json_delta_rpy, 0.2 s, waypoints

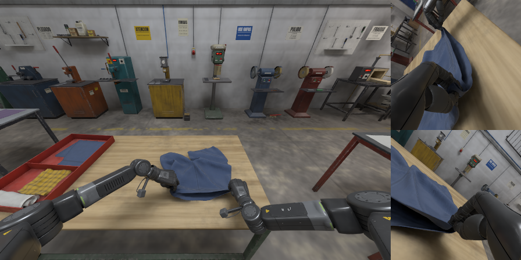R 493 -191 869, 53 0 -85, 85 5 52, 0, tips 11 50 122, 22 48 125, 2 54 128, -13 47 122, -28 49 109. L 494 123 869, 17 -2 -99, -7 100 -3, 0, tips 12 -50 119, 22 -58 126, 2 -58 127, -12 -49 122, -28 -51 109. Base. Camera 82 -1 1496, 84 -1 -54, -1 -100 0

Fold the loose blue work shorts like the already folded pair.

{"right": {"position": {"x": -11.4, "y": 0.1, "z": -3.4}, "rotation": {"roll": 0.0, "pitch": 1.6, "yaw": 0.0}, "thumb": {"thumb_x": 10.3, "thumb_y": 34.2, "thumb_z": -22.0}, "index": {"index_x": -3.8, "index_y": -22.6, "index_z": -12.0}, "middle": {"middle_x": 3.3, "middle_y": -18.9, "middle_z": -10.2}, "ring": {"ring_x": 0.0, "ring_y": 0.8, "ring_z": 0.0}, "little": {"little_x": 0.1, "little_y": 0.0, "little_z": 0.0}}, "left": {"position": {"x": -12.3, "y": 0.2, "z": -5.3}, "rotation": {"roll": 0.7, "pitch": 2.8, "yaw": -1.2}, "thumb": {"thumb_x": 8.7, "thumb_y": -26.2, "thumb_z": -16.7}, "index": {"index_x": -2.1, "index_y": 26.0, "index_z": -12.1}, "middle": {"middle_x": 2.6, "middle_y": 13.5, "middle_z": -7.5}, "ring": {"ring_x": 0.0, "ring_y": 0.1, "ring_z": 0.0}, "little": {"little_x": 0.1, "little_y": 0.0, "little_z": 0.0}}, "base": {"forward": -0.1, "left": 0.0, "turn_left": 0.0}}
